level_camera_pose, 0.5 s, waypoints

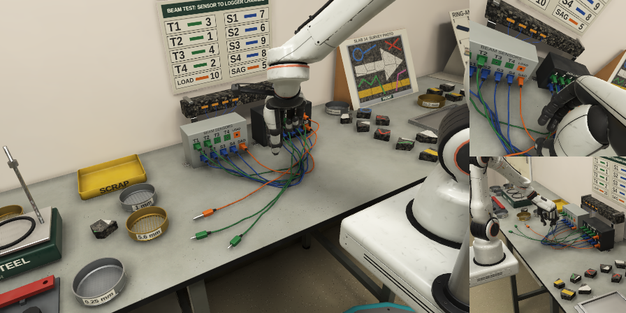R 80 419 804, -3 100 2, 10 -1 99, 20, tips 21 46 177, 34 87 178, 9 87 178, -14 57 94, -30 55 85. Base. Camera 539, -4 49 87, 100 9 0
R520605451497600502510499599020t500500500i500500500m500500500r500500500l500500500 B500500500

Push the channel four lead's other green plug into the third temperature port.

R502606419497600499455500589020l501500500
